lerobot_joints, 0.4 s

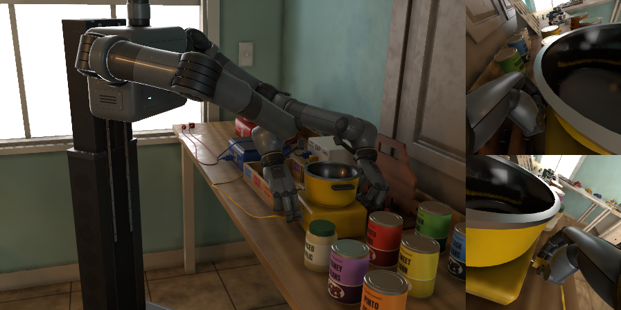R joints 85 26 -101 84 -123 84 -32, 534 -25 45, 17 9 -98, 51 -86 1, 13, tips 13 32 122, 25 61 124, 6 62 125, -14 43 56. L joints 47 26 -38 61 70 -56 -1, 689 88 49, -23 -30 -93, -86 50 6, 0, tips 24 -44 81, 24 -51 125, 6 -44 75, -13 -40 67. Torso joints 709. Base. Camera 892 -1110 574, -42 85 -31, 90 44 1
{"right_j1.pos": 84.9, "right_j2.pos": 25.8, "right_j3.pos": -100.7, "right_j4.pos": 84.1, "right_j5.pos": -122.7, "right_j6.pos": 84.5, "right_j7.pos": -32.1, "right_grip.pos": 13, "right_thumb_x.pos": 13.4, "right_thumb_y.pos": 31.9, "right_thumb_z.pos": 122.5, "right_index_x.pos": 24.8, "right_index_y.pos": 60.5, "right_index_z.pos": 123.7, "right_middle_x.pos": 5.6, "right_middle_y.pos": 62.2, "right_middle_z.pos": 124.5, "right_ring_x.pos": -13.6, "right_ring_y.pos": 43.2, "right_ring_z.pos": 56.3, "left_j1.pos": 47.4, "left_j2.pos": 26.4, "left_j3.pos": -38.0, "left_j4.pos": 61.1, "left_j5.pos": 70.5, "left_j6.pos": -56.0, "left_j7.pos": -1.1, "left_grip.pos": 0, "left_thumb_x.pos": 23.8, "left_thumb_y.pos": -44.3, "left_thumb_z.pos": 80.6, "left_index_x.pos": 23.8, "left_index_y.pos": -51.3, "left_index_z.pos": 125.2, "left_middle_x.pos": 5.6, "left_middle_y.pos": -43.8, "left_middle_z.pos": 75.4, "left_ring_x.pos": -13.1, "left_ring_y.pos": -40.4, "left_ring_z.pos": 67.0, "t1.pos": 708.5, "forward.pos": 0.0, "left.pos": 0.0, "turn_left.pos": 0.0}

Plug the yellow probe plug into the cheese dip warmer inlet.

{"right_j1.pos": 85.2, "right_j2.pos": 25.8, "right_j3.pos": -100.6, "right_j4.pos": 83.1, "right_j5.pos": -122.7, "right_j6.pos": 83.0, "right_j7.pos": -34.8, "right_grip.pos": 0, "right_thumb_x.pos": 26.1, "right_thumb_y.pos": 80.7, "right_thumb_z.pos": 90.7, "right_index_x.pos": 22.7, "right_index_y.pos": 35.0, "right_index_z.pos": 111.2, "right_middle_x.pos": 5.6, "right_middle_y.pos": 35.1, "right_middle_z.pos": 108.5, "right_ring_x.pos": -13.5, "right_ring_y.pos": 43.3, "right_ring_z.pos": 56.4, "left_j1.pos": 46.3, "left_j2.pos": 26.4, "left_j3.pos": -38.4, "left_j4.pos": 63.4, "left_j5.pos": 70.3, "left_j6.pos": -56.4, "left_j7.pos": 0.0, "left_grip.pos": 0, "left_thumb_x.pos": 23.7, "left_thumb_y.pos": -44.1, "left_thumb_z.pos": 80.3, "left_index_x.pos": 22.8, "left_index_y.pos": -38.3, "left_index_z.pos": 120.2, "left_middle_x.pos": 5.6, "left_middle_y.pos": -43.7, "left_middle_z.pos": 76.2, "left_ring_x.pos": -13.0, "left_ring_y.pos": -40.2, "left_ring_z.pos": 67.6, "t1.pos": 708.4, "forward.pos": -0.1, "left.pos": 0.0, "turn_left.pos": 0.0}
